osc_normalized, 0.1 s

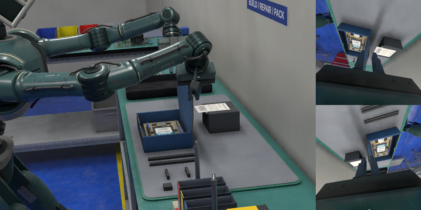R 613 -201 203, 0 51 -86, -100 0 0, 13. L 611 146 202, -2 -50 -86, 100 -1 -1, 22. Base. Camera 347 -1727 684, 10 95 -31, 99 -12 -6

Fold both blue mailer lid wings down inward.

[0.003, 0.015, -0.016, 0.000, 0.000, 0.007, 0.77, 0.004, -0.016, -0.016, 0.000, 0.000, 0.000, 0.61, 0.000, 0.000, 0.000]
